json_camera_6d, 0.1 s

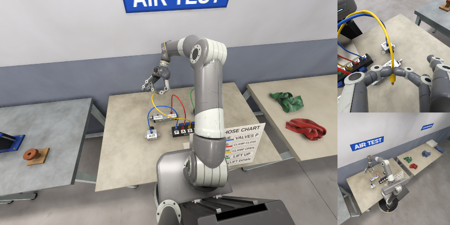R -78 -129 818, -27 93 25, -86 -35 36, 1, tips 0 -15 158, 30 95 176, 0 9 159, -30 95 177. Base. Camera 849, 0 -54 -84
{"arm": {"position": [-0.078, -0.129, 0.818], "rotation": [-0.422, 0.120, -0.899, -0.865, -0.351, 0.359], "gripper": 0.001, "thumb": [0.000, -0.015, 0.158], "index": [0.030, 0.095, 0.176], "middle": [0.000, 0.009, 0.159], "ring": [-0.030, 0.095, 0.177]}, "base": [0.000, 0.000, 0.000]}

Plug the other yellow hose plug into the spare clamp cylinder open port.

{"arm": {"position": [-0.096, -0.087, 0.828], "rotation": [-0.342, 0.001, -0.940, -0.884, -0.338, 0.322], "gripper": 0.000, "thumb": [0.000, -0.003, 0.150], "index": [0.030, 0.095, 0.176], "middle": [0.000, -0.010, 0.147], "ring": [-0.030, 0.095, 0.177]}, "base": [0.000, 0.000, 0.000]}
